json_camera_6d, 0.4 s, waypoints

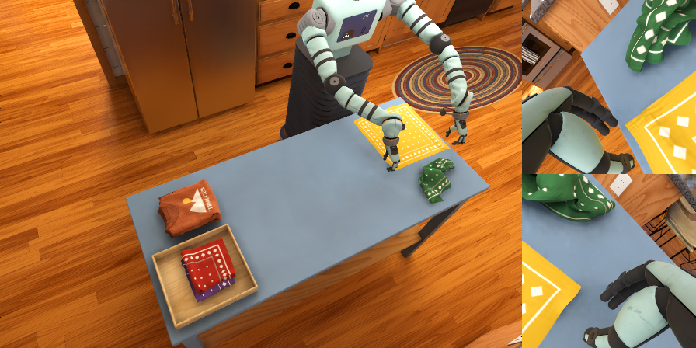R 558 -47 1528, -8 43 90, 32 87 -39, 34, tips 12 16 104, 18 62 105, 4 63 105. L 889 -164 1622, -11 46 88, -50 -79 35, 34, tips 12 -16 104, 18 -63 105, 3 -63 105. Base. Camera 2098, 3 -57 -82
{"right": {"position": [0.558, -0.047, 1.528], "rotation": [0.945, -0.254, 0.208, 0.318, 0.866, -0.387], "gripper": 0.034, "thumb": [0.012, 0.016, 0.104], "index": [0.018, 0.062, 0.105], "middle": [0.004, 0.063, 0.105]}, "left": {"position": [0.889, -0.164, 1.622], "rotation": [-0.859, 0.405, -0.313, -0.501, -0.791, 0.351], "gripper": 0.034, "thumb": [0.012, -0.016, 0.104], "index": [0.018, -0.063, 0.105], "middle": [0.003, -0.063, 0.105]}, "base": [0.000, 0.000, 0.000]}

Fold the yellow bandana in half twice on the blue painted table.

{"right": {"position": [0.543, -0.103, 1.516], "rotation": [0.857, -0.410, 0.312, 0.514, 0.715, -0.474], "gripper": 0.034, "thumb": [0.013, 0.016, 0.104], "index": [0.017, 0.062, 0.105], "middle": [0.004, 0.062, 0.105]}, "left": {"position": [0.864, -0.217, 1.606], "rotation": [-0.933, 0.277, -0.231, -0.359, -0.774, 0.522], "gripper": 0.034, "thumb": [0.012, -0.016, 0.104], "index": [0.018, -0.063, 0.105], "middle": [0.003, -0.063, 0.105]}, "base": [0.000, 0.000, 0.000]}
